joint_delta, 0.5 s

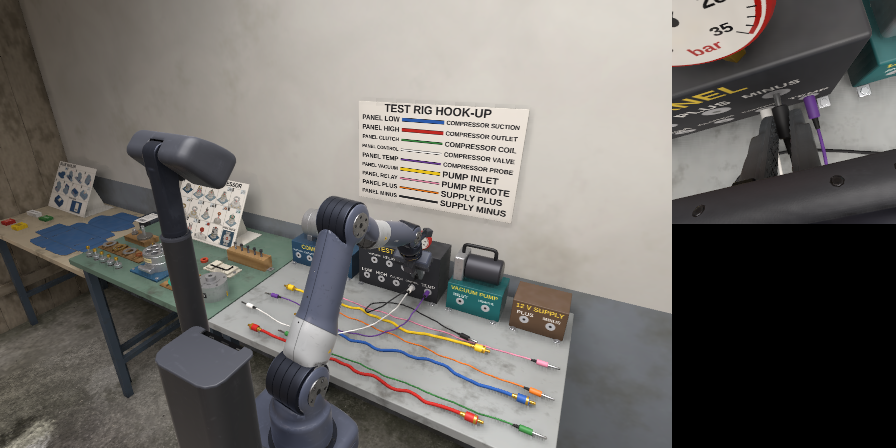R joints 6 34 78 5 39 -9, 646 -53 938, 50 -1 -87, -1 -100 0, 13. Torso joints 410. Base. Camera -465 -441 1643, 77 49 -41, 52 -85 -3

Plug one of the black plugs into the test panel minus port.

R498518472499505501487
